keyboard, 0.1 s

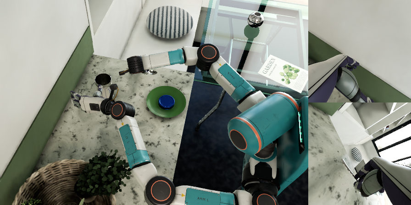R -11 1128 1065, 33 93 13, -6 -12 99, 2, tips 15 38 122, 24 57 122, 6 54 123, -8 29 70, -17 31 62. L -253 961 788, -32 34 88, 94 0 34, 93, tips 15 10 122, 22 -103 119, 5 -104 123, -12 -106 120, -28 -101 98. Camera 1210, 2 80 61, 100 -3 0

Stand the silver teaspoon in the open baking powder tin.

R> a2 r2 s1 j1 x2
